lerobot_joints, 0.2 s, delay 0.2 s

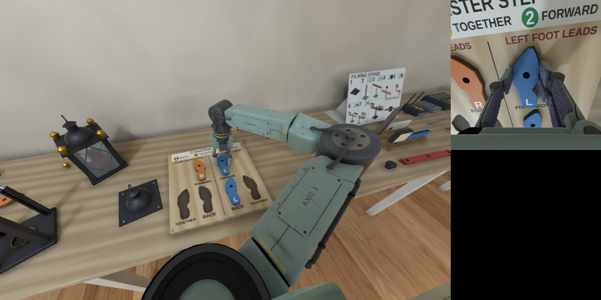R joints 69 104 -96 107 -78 80 43, 693 -132 42, 0 1 -100, -12 -99 -1, 43. Torso joints 599. Base. Camera 235 -22 571, 68 -19 -71, -27 -96 0
{"j1.pos": 69.1, "j2.pos": 104.1, "j3.pos": -96.0, "j4.pos": 106.8, "j5.pos": -78.0, "j6.pos": 80.0, "j7.pos": 42.6, "grip.pos": 35, "t1.pos": 598.7, "forward.pos": 0.0, "left.pos": 0.0, "turn_left.pos": 0.0}

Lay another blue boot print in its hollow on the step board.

{"j1.pos": 69.0, "j2.pos": 103.8, "j3.pos": -96.5, "j4.pos": 106.9, "j5.pos": -78.5, "j6.pos": 79.6, "j7.pos": 42.7, "grip.pos": 44, "t1.pos": 598.6, "forward.pos": 0.0, "left.pos": 0.0, "turn_left.pos": 0.0}
